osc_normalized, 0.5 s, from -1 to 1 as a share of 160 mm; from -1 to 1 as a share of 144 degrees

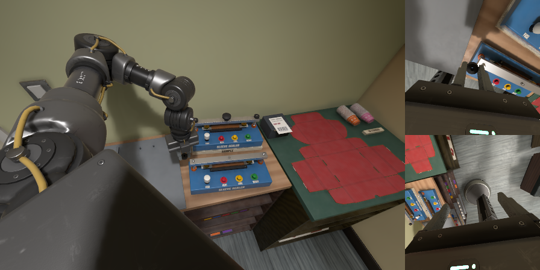R 370 -290 1365, 0 0 -100, -61 -79 0, 110. L 375 362 1011, 0 0 -100, 87 -49 0, 25. Head 40 49. Camera 111 50 1593, 51 42 -75, 64 -77 0

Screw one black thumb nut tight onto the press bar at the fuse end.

[0.000, 0.000, 0.000, 0.000, 0.000, 0.000, -1.00, 0.132, -0.105, -0.098, -0.002, -0.001, 0.031, 0.67, 0.000, 0.000]
